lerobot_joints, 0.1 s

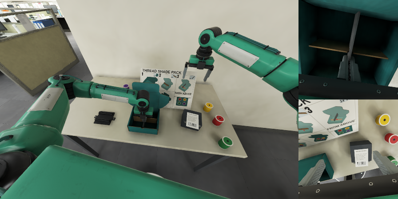R joints 96 24 -84 76 93 -100 52, 685 -118 312, 0 0 -100, 0 -100 0, 110. L joints 79 40 -100 115 75 -78 85, 482 141 64, -1 0 -100, 11 -99 0, 2. Torso joints 658. Base. Head 14 46. Camera 135 20 649, 67 17 -72, 24 -97 0
{"right_j1.pos": 96.0, "right_j2.pos": 24.0, "right_j3.pos": -83.5, "right_j4.pos": 75.8, "right_j5.pos": 93.0, "right_j6.pos": -99.9, "right_j7.pos": 52.3, "right_grip.pos": 100, "left_j1.pos": 79.2, "left_j2.pos": 39.8, "left_j3.pos": -100.1, "left_j4.pos": 115.5, "left_j5.pos": 75.0, "left_j6.pos": -78.3, "left_j7.pos": 84.5, "left_grip.pos": 2, "t1.pos": 657.5, "forward.pos": 0.0, "left.pos": 0.0, "turn_left.pos": 0.0, "pan.pos": 14.0, "tilt.pos": 46.1}

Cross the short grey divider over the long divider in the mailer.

{"right_j1.pos": 96.0, "right_j2.pos": 24.0, "right_j3.pos": -83.5, "right_j4.pos": 75.8, "right_j5.pos": 93.0, "right_j6.pos": -99.9, "right_j7.pos": 52.3, "right_grip.pos": 100, "left_j1.pos": 78.2, "left_j2.pos": 39.7, "left_j3.pos": -100.5, "left_j4.pos": 115.0, "left_j5.pos": 73.7, "left_j6.pos": -77.5, "left_j7.pos": 84.5, "left_grip.pos": 0, "t1.pos": 657.5, "forward.pos": -0.1, "left.pos": 0.1, "turn_left.pos": 0.0, "pan.pos": 14.0, "tilt.pos": 46.1}
